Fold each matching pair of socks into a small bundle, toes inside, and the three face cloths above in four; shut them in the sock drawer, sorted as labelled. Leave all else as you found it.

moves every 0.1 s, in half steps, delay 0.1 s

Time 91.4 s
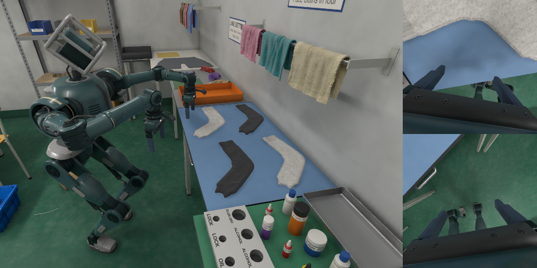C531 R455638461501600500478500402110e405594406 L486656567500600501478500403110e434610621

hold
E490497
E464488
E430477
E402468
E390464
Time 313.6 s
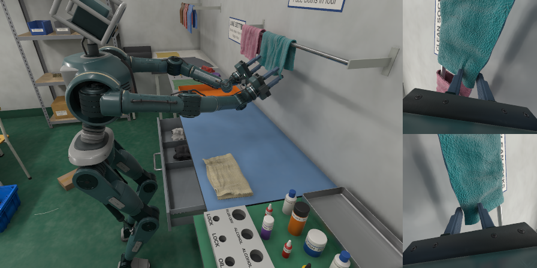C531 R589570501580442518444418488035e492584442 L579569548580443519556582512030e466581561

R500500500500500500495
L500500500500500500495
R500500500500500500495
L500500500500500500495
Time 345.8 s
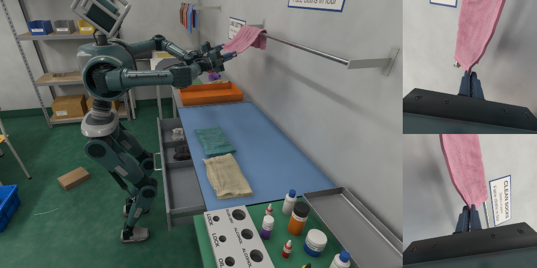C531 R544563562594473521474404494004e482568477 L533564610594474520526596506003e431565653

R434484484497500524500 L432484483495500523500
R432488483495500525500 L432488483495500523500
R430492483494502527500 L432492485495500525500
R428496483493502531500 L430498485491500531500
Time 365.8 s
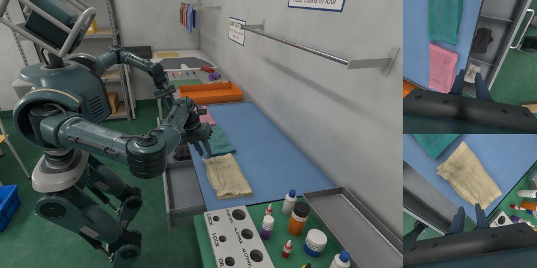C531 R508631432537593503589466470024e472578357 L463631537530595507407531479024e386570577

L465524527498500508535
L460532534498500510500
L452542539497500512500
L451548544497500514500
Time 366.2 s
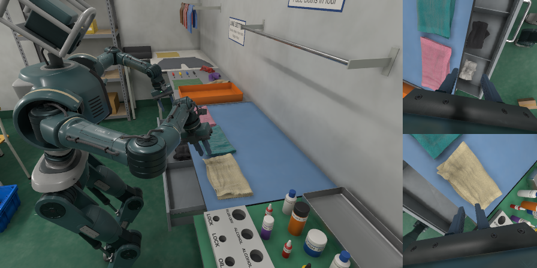C531 R508631432537593503589466470024e472578357 L457636542526596506406526478057e379572578

L451554544496502516500
L455556545496502516500
L460558542496500516500
L464560543497500514500
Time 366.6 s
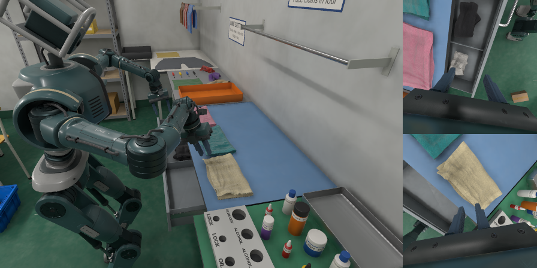C531 R508631432537593503589466470024e472578357 L446648552514599503403514479065e370575578

L466562542497500514500
L470564542497500512500
L475568539497500512500
L480572534500500510500
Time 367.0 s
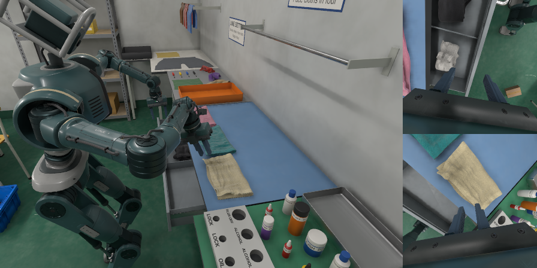C531 R508631432537593503589466470024e472578357 L440660560506600501403506478065e369576578

L489568520500500508500
L496562507
L500550500e533504501
L500538500
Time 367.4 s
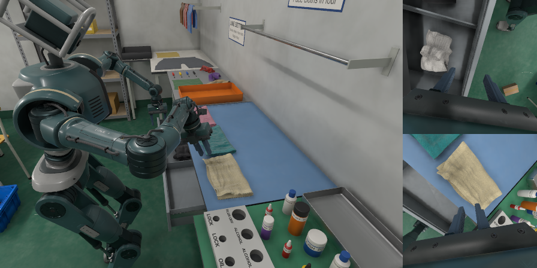C531 R508631432537593503589466470024e472578357 L437674564500600500402500478065e375578578

L502520500
L498508500
hold
hold
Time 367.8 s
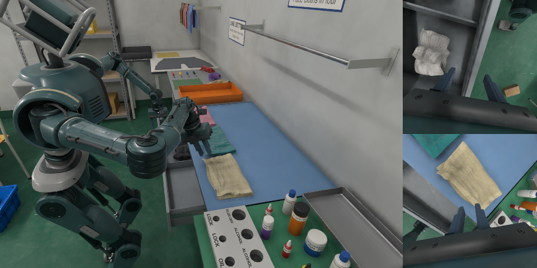C531 R508631432537593503589466470024e472578357 L437679564500600500402500478065e378578578

L492498498
L484500496
L473500494
L467500493
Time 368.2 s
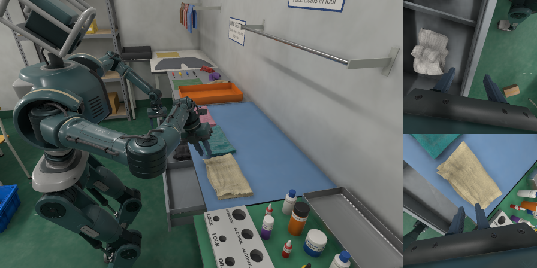C531 R508631432537593503589466470024e472578357 L435679564500600500402500478065e377578578

L461500491
L457500490
L453500489
L438500484
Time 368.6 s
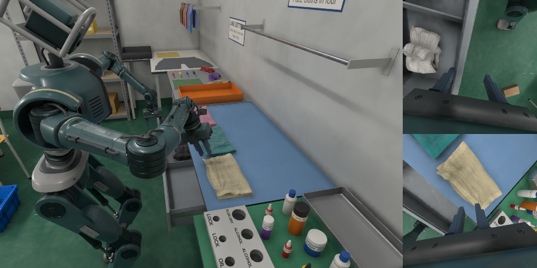C531 R508631432537593503589466470024e472578357 L430679563502600500402502479068e371578578

L432500483
L434500483
L436500484
L436500484
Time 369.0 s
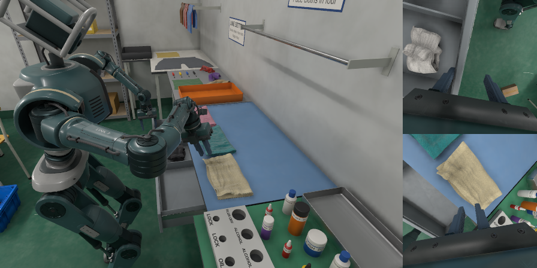C531 R508631432537593503589466470024e472578357 L421679561502600501402502479067e362577577

L438500484
L444498485
L452498487
L459498489
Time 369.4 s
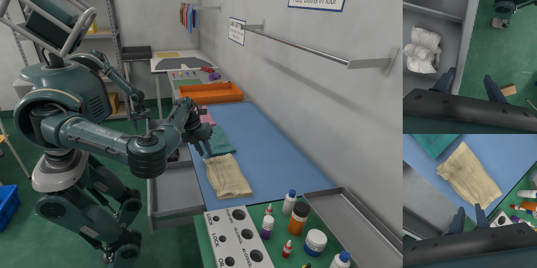C531 R508631432537593503589466470024e472578357 L412679559502600501402502479067e355576575

L469500491
hold
hold
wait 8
R498498500500500500540 L483498494499498504503
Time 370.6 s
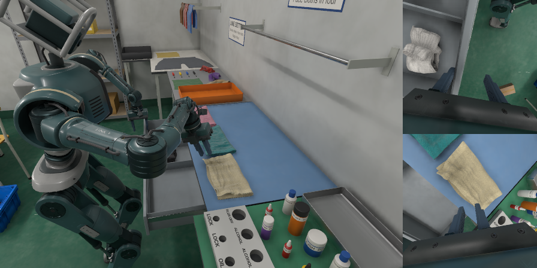C531 R508631432537593503589466470024e472578357 L409679558502600501402502479067e352575574

R500500500500504500540 L489488495497498505500
R504502501502508502540 L498476498
R508506502502512502532 L514462501499496504500
R508508502501514504500 L526452504502494502500
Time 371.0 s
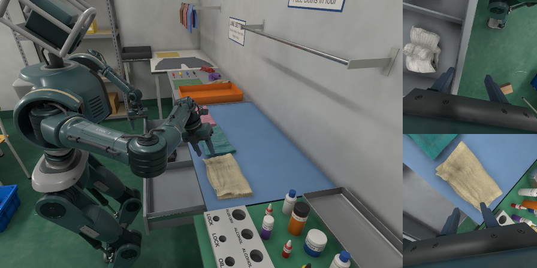C531 R508632432536593502588467467051e472579358 L409676558500600499402499478070e352575574

R510510502501516504500 L535446508500490500500
R511510505501516506500 L541438509501486496500
R511508505501516506500 L545428508504480493500
R513510505503518507500 L549426509504478493500
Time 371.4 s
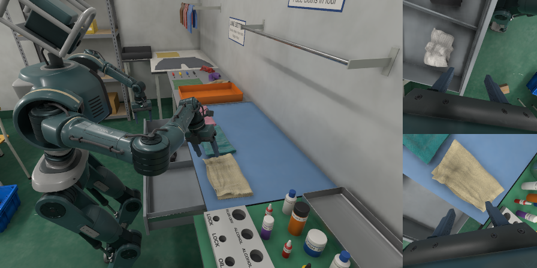C531 R511633433532595499585470457070e474580361 L416664559501600500405501470070e350575573

R516512504502520509500 L557440511501474494500
R517514506502522509500 L565458512499470496500
R519516506502524509500 L573472512498466498500
R519520506502524509500 L579478514498464500500
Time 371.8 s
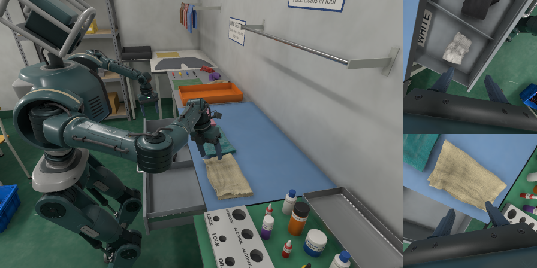C531 R514636434526596496579476444070e475581365 L429652562505600502413505452070e354575575

R520520504502522509500 L585482515498462500500
R517520506503522507500 L589484516498462498500
R519520506503522507500 L591486516498462498500
R519522506502522509500 L589490516498464498500e584496502
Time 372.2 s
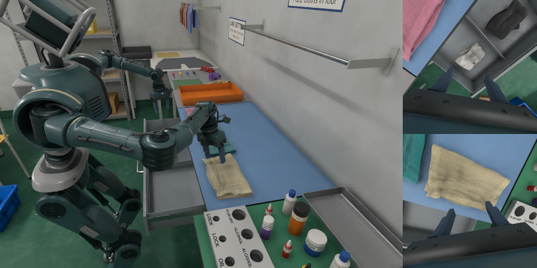C531 R518640435520598494570482431070e476584370 L446649565505600502429505430070e370575578

R520522504502524509500 L585494515496464499500e580494498
R518520504503524507500 L580496516498462500500
R515518505503522507500 L575498515498462498500
R515518505503520507500 L571500514499464496500
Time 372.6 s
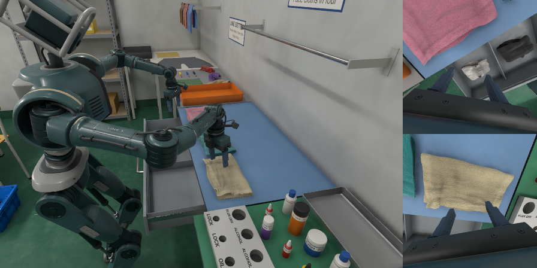C531 R522645436512599493558487420070e477586375 L464648568505600501451503413070e387575577

R515518505505520505500 L566504515497464495500
R516516504505522505500 L565508512497462497500
R514516503505520505500 L561512512497462497500
R513516505505520503500 L559514511498464498500
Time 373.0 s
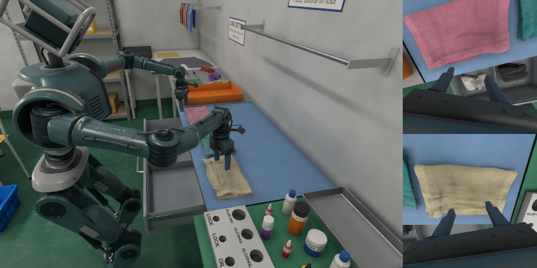C531 R525648437507600495546492411070e477588380 L478649571507600501476502403070e399576574

R513516505505520503500 L555516512499464496500e554506479
R511514505503520505500 L553518510499466496500e546506478
R510512502503518505500 L547518511499470496500e540506478
R508510502503514503500 L539518509498474498500e540512478
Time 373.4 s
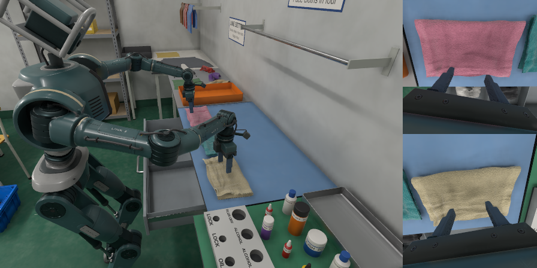C531 R528651438503600497533496406070e477591383 L489652573509600501501501400070e411578570

R508510502503512503500 L531516507498476498500
R508508502502512502500 L525516506498478498500
R505506503502510502500 L521514505498482498500
R503506503502508500500 L518510504498488498500
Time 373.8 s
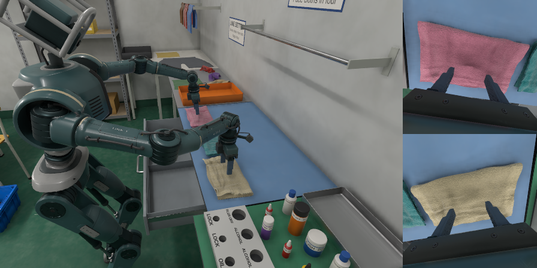C531 R530653438501600499524499403070e477592386 L496656575510599502518500402070e418581566

R502504500502504500500 L510506502500494500500
hold
hold
hold
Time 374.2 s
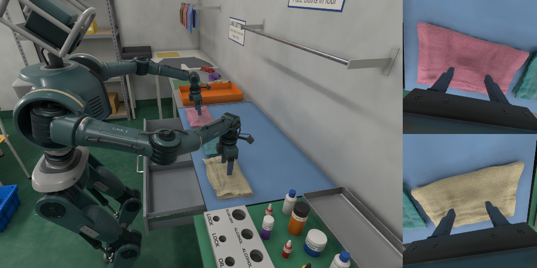C531 R530654439500600500522500402070e477592386 L497657575510599502522500402070e420582564

R500510500
R500522500
R502532502
R503532503e499506514
R502532502
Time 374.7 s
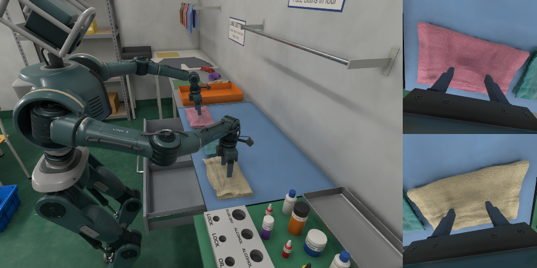C531 R530658439500600500522500402070e476594387 L497657575510599502522500402070e420582564

R502526500
R500518500
hold
hold
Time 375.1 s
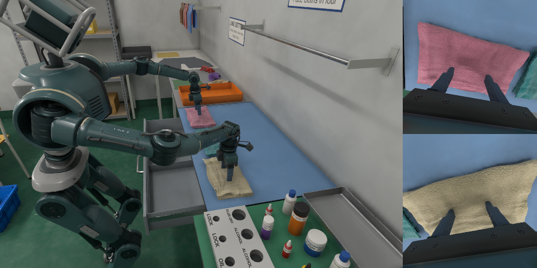C531 R530663439500600500522500402070e476595389 L497657575510599502522500402070e420582564

hold
R500504500
R500506500
hold
R500506500
R500508500
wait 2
R500508500500500500496
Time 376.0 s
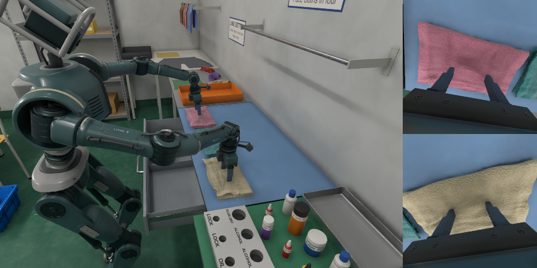C531 R530663439500600500522500402070e476595389 L497657575510599502522500402070e420582564

hold
R498508498498500502496
hold
R498508498500500500496
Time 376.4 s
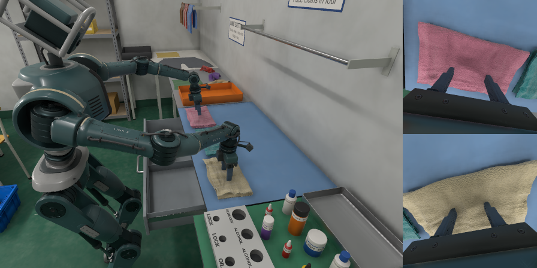C531 R530663439500600500522500402063e476595390 L497657575510599502522500402070e420582564

R498508498500500500500
R498508498500500502496
hold
R500510498498500500496
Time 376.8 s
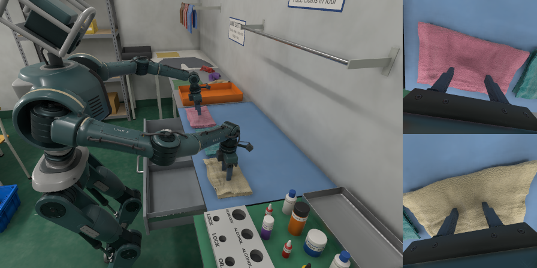C531 R530663439500600500522500402055e476596390 L497657575510599502522500402070e420582564

hold
R498508498500500500496
hold
R498510498500500502496
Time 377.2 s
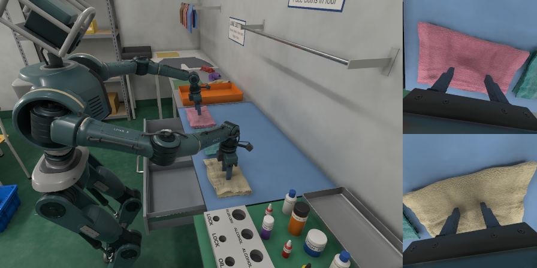C531 R530663439501600500522500402048e476596390 L497657575510599502522500402070e420582564

hold
R498508500498500502496
hold
R498510498500500500496
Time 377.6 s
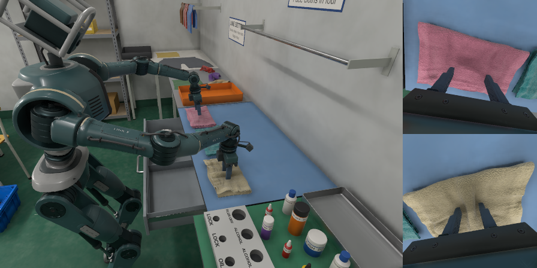C531 R530663439500600500522500402040e476596390 L497657575510599502522500402070e420582564

hold
R498508498500500500496
hold
R500510498498500502496
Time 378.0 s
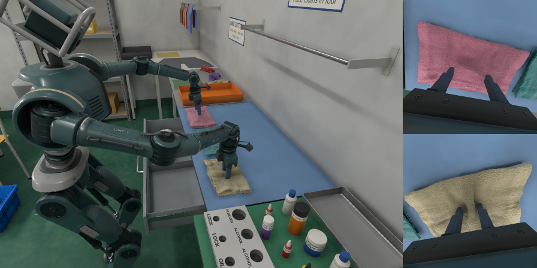C531 R530663439501600500522500402033e476596389 L497657575510599502522500402070e420582564

hold
R498508498500500502496
hold
R498510498500500500496
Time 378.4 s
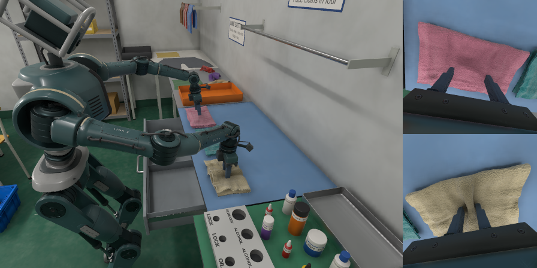C531 R530663439500600500522500402027e476596390 L497657575510599502522500402070e420582564

hold
R498510498500500500496
hold
R498510498498502502496
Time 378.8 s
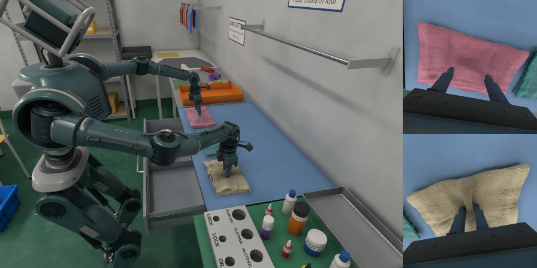C531 R530663439501600501522500402021e476596389 L497657575510599502522500402070e420582564

hold
R500508498500500502496
hold
R500510498500500500496
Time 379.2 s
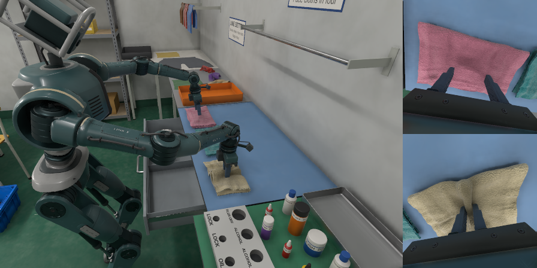C531 R530663439500600500522500402015e476596390 L497657575510599502522500402070e420582564

hold
R498508498500500500496
hold
R498510498498500502496
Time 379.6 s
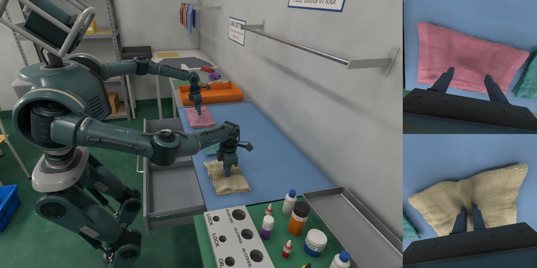C531 R530663439500600500522500402013e476596389 L497657575510599502522500402070e420582564

hold
hold
R498510498500500500500
hold
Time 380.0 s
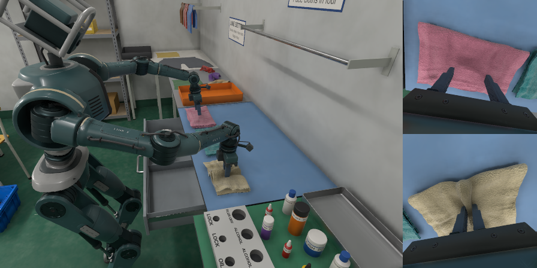C531 R530663439500600500521500402012e476595390 L497657575510599502522500402070e420582564

hold
R498508498
hold
R500510498
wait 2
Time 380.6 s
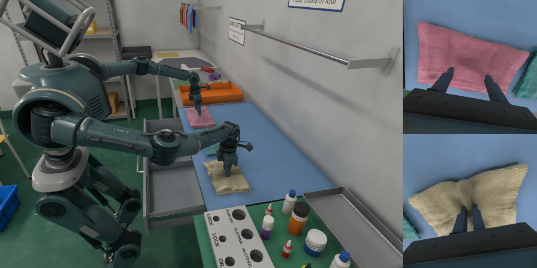C531 R530663439500600500521500402012e476596390 L497657575510599502522500402070e420582564

R500494498
R498484498
R500470498500498500497
R500456500
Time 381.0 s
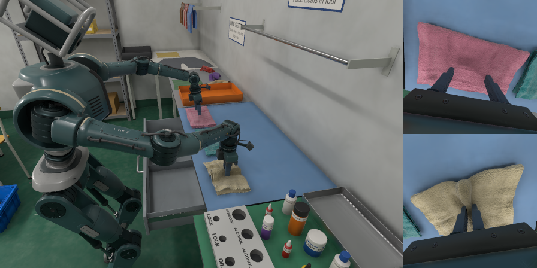C531 R530661439500600500522500402011e476595389 L497657575510599502522500402070e420582564

R500446500500500502497
R500444500
R500444502
R498444502
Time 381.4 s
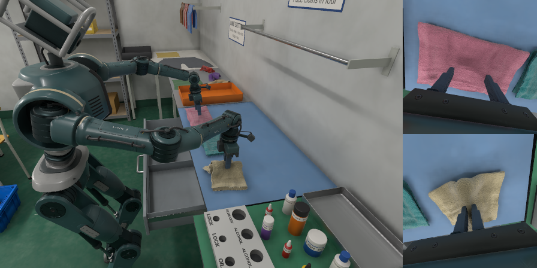C531 R530650439499600500522500402010e477591387 L497657575510599502522500402070e420582564

R492444500
R485446501
R481448502e502476482
R479454501e502474482
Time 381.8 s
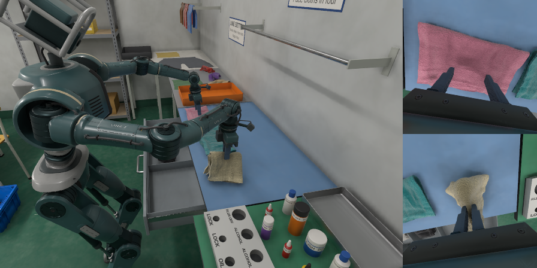C531 R527637439500600500522500402010e478585384 L497657575510599502522500402070e420582564

R481462502
R485474501
R492484500
hold
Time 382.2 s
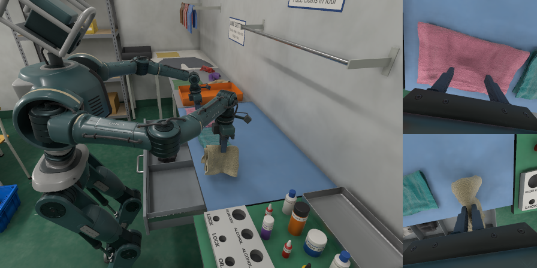C531 R524631439500600500522500402010e478582381 L497657575510599502522500402070e420582564

hold
hold
hold
hold
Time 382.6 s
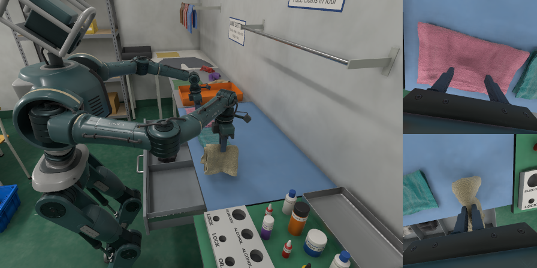C531 R524631439499600500522500402010e478582381 L497657575510599502522500402070e420582564

hold
hold
hold
hold
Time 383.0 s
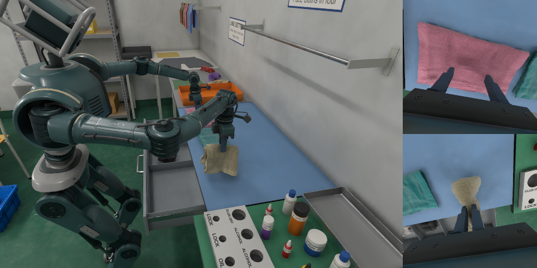C531 R524631439499600500522500402010e478582381 L497657575510599502522500402070e420582564

hold
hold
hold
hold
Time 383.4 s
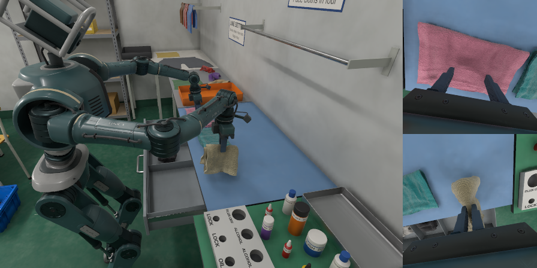C531 R524631439499600500522500402010e478582381 L497657575510599502522500402070e420582564

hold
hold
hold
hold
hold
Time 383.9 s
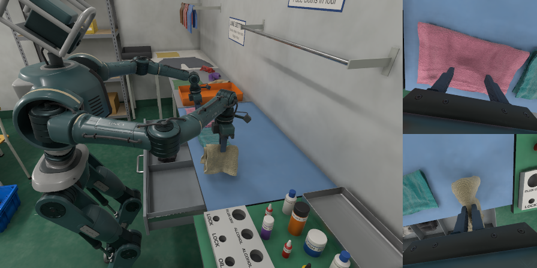C531 R524631439499600500522500402010e478582381 L497657575510599502522500402070e420582564

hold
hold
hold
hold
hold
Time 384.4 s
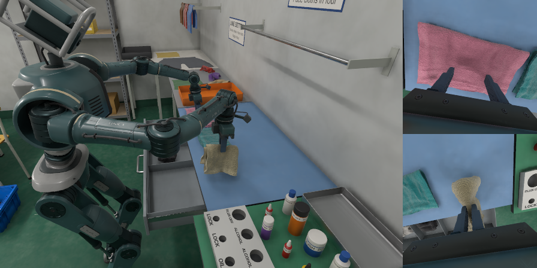C531 R524631439499600500522500402010e478582381 L497657575510599502522500402070e420582564

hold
R487500505
R474498508
R460496512
